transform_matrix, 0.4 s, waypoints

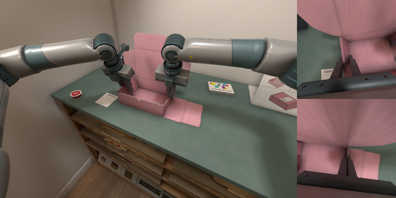R 624 12 35, 25 -5 -97, -20 -98 0, 2. L 633 232 40, 37 -9 -92, -22 -98 1, 24. Base. Head 12 40. Camera 136 19 424, 75 16 -65, 21 -98 0
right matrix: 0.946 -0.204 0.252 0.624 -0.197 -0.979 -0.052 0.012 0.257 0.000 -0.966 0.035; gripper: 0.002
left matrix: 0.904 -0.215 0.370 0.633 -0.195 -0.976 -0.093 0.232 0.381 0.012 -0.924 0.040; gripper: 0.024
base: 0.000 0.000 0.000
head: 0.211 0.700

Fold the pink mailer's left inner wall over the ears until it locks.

right matrix: 0.950 -0.202 0.238 0.624 -0.196 -0.979 -0.050 0.013 0.243 0.001 -0.970 0.029; gripper: 0.000
left matrix: 0.906 -0.220 0.362 0.635 -0.202 -0.975 -0.087 0.239 0.373 0.006 -0.928 0.039; gripper: 0.013
